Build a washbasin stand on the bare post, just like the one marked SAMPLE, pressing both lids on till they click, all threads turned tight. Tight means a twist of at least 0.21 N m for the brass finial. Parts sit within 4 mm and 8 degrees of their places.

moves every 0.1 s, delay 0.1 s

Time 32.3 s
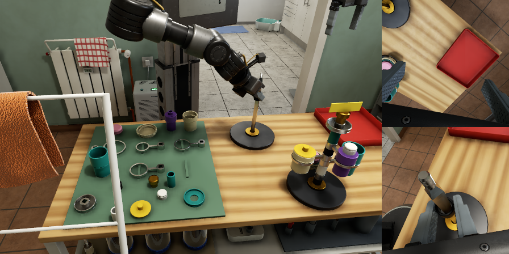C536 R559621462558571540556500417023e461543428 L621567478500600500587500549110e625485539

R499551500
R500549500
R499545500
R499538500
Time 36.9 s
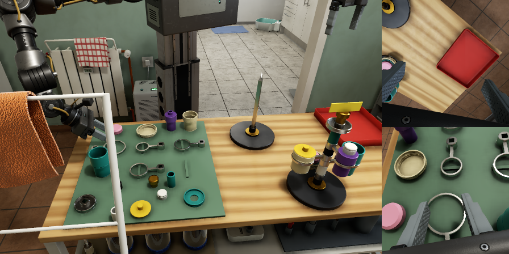C536 R429644438568571520528500404046e370545467 L621567478500600500587500549110e625485539

R472512498500502500500
R484510499
hold
R499501500
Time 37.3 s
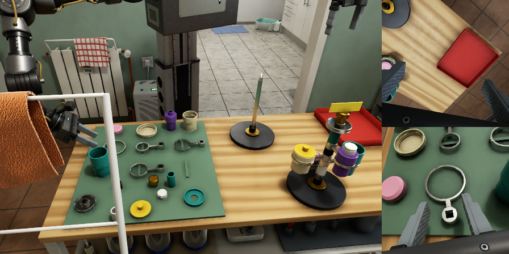C536 R416649437568570519526500403046e369545467 L621567478500600500587500549110e625485539

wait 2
R500500500
hold
R500504500
R500512499500501500500
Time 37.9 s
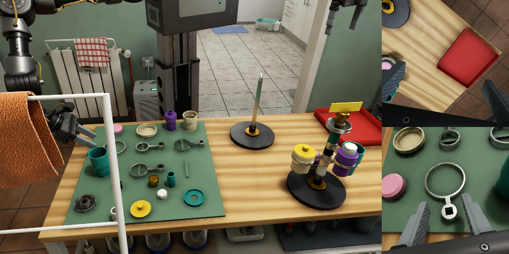C536 R416649437568571518526500403046e369546467 L621567478500600500587500549110e625485539

R500518499
R500520499
R500517500
R500512500
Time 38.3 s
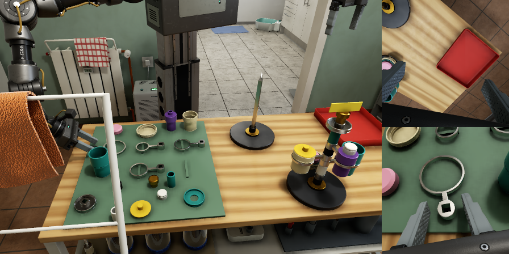C536 R416656437569570518525500403046e372548464 L621567478500600500587500549110e625485539

R500507500
hold
hold
hold
R500500500500501500460
